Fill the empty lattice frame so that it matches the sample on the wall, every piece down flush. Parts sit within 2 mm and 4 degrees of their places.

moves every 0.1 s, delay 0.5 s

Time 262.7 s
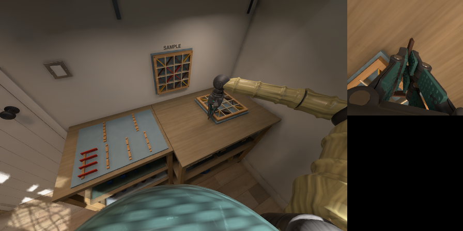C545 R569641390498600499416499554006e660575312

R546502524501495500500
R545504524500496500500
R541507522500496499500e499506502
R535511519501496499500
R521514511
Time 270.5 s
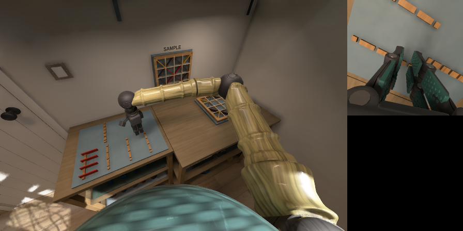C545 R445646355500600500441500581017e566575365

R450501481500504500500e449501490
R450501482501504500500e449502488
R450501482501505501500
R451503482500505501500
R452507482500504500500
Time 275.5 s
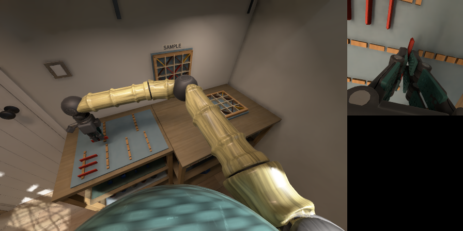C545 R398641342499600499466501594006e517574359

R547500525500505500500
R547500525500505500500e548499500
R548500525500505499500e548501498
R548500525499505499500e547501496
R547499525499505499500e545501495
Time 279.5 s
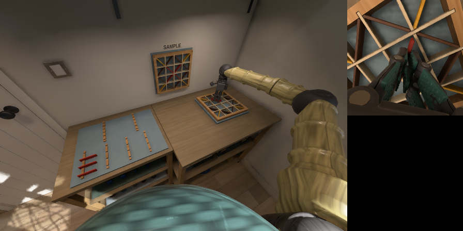C545 R592649442498600497538504593006e640577334

R497499499
hold
hold
hold
R499501500
R498504500
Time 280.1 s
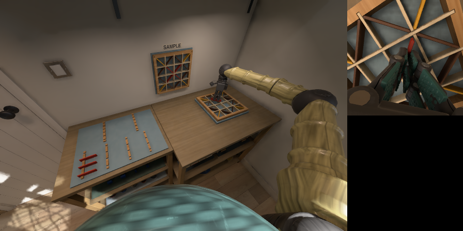C545 R592648442498600496538504593006e639577334

R498505500
R499504499
R499503499
R499503499e501506500
R499505500
R499509500
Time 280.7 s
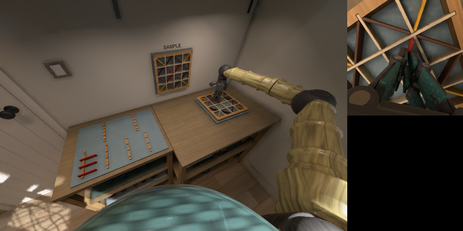C545 R591650442498600496538504593006e639578334

R499510499
R499508499
R499506499
R498505500
R498503500
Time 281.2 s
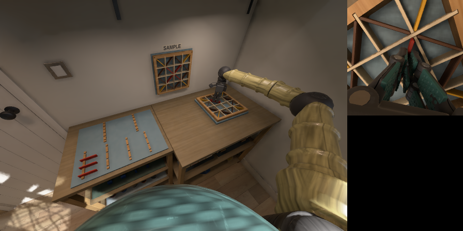C545 R591653442498600497538504592006e639581334

hold
hold
R499500499500500501510
R499500499500500501504
R499495499
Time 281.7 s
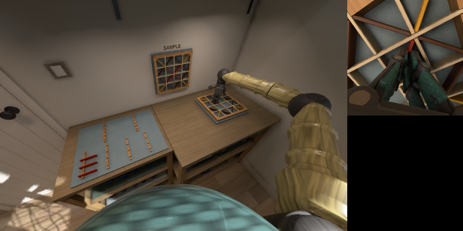C545 R591657442498600496538504592006e639582335

R498486499
R495479497500499500500
R488476493
R477478487500498500500
R464484479500496500500
R455491474500495499507
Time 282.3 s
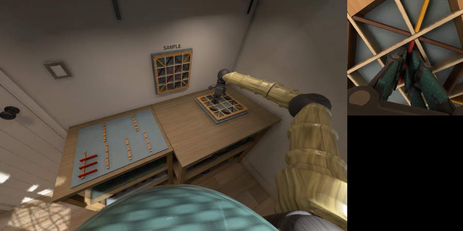C545 R591656442497600496538504592010e639582334

R452494473500494500500e497499503
R452497472500494500500
R452500472500495500500
R452500472499495500500
R452499472499495501500
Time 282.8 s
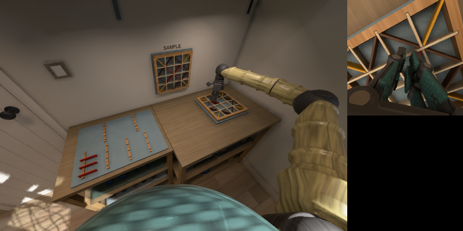C545 R581646436497600497535504594010e640577333

R452499472500495501500e488502509
R452500471500495500500e487502510
R452500471499495500500e484502512
R451498473500494501500
R452502472500494500500
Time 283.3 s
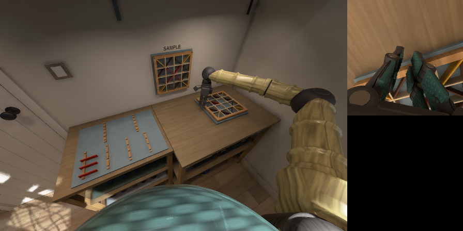C545 R555645421499600497525503597017e637576336

R453499472500495500500
R453500472499495500500
R452500472500495501500e472501516
R452500472500495501500e473503515
R452500472500495500500e469502516
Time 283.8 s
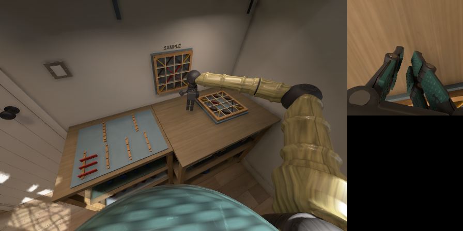C545 R529644406499600497515503599017e630575342

R453499472500495500500e466500516
R452500472500494500500e466500515
R452500472500494500500e462501515
R453500472500495500500
R453500472500495501500
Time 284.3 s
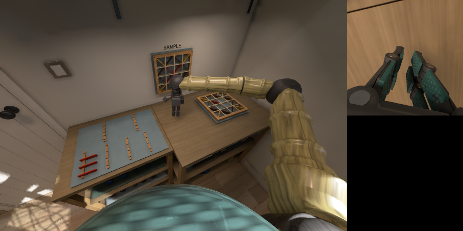C545 R503644391499600498505503600017e615574350

R452500472500495501500
R452500472500495500500
R452500472500495500500e454503509
R453500472500494501500
R453500472500495501500
